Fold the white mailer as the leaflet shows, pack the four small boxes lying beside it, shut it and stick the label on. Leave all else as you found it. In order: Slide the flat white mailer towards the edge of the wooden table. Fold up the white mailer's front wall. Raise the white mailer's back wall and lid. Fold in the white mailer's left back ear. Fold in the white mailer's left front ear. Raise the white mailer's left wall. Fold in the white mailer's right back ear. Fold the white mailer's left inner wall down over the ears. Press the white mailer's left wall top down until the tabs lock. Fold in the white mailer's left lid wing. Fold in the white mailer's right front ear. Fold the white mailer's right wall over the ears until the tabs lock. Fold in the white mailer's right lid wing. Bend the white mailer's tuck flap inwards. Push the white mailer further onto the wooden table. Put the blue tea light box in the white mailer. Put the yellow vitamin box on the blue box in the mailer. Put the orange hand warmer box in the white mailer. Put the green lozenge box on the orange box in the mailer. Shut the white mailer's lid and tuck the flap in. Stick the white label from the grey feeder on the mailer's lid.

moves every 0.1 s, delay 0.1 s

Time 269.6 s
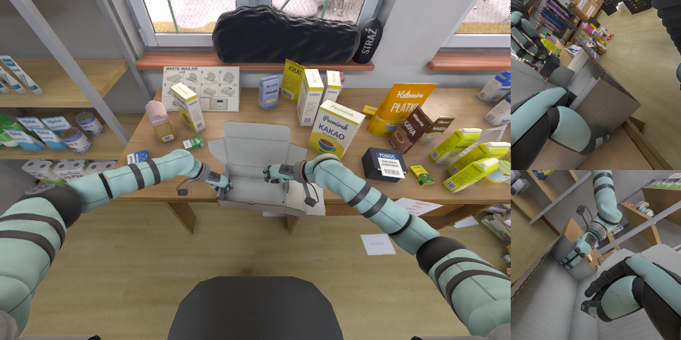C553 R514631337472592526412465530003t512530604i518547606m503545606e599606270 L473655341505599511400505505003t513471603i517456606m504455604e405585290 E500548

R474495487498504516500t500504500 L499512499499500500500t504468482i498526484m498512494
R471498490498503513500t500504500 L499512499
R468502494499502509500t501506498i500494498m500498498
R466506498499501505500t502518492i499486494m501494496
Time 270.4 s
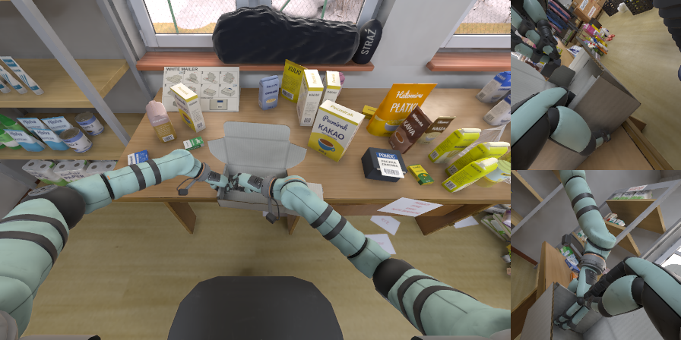C553 R485633331449582525427443538000t512536604i518541605m504540604e577619264 L473656342506599511400506505002t514471603i518456605m507455604e405585291 E500548

R473509501500501500500e481499507
R487510501m501500500e496497508
R497511501e504497507
R501510501e505497505
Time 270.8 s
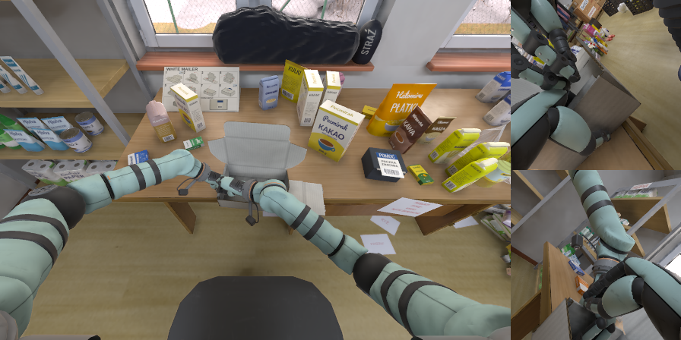C553 R474637331449582526427443538000t512535603i518542605m503541605e570618267 L474656342506599511400506505002t514471603i518456605m507455604e405585291 E500548

R501507502e504497504
R501508501t501505498i499494498m500496499
R500510501
R500513501m500497500
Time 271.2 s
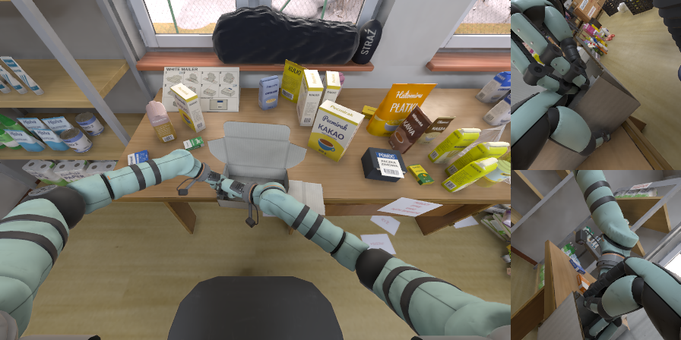C553 R473640332448582526428442538000t513536603i518543606m504540604e571617269 L473656343506599511400505505002t514471603i518456605m507455604e405585291 E500548

R500514501t500504499i499491497
R500514502
hold
hold
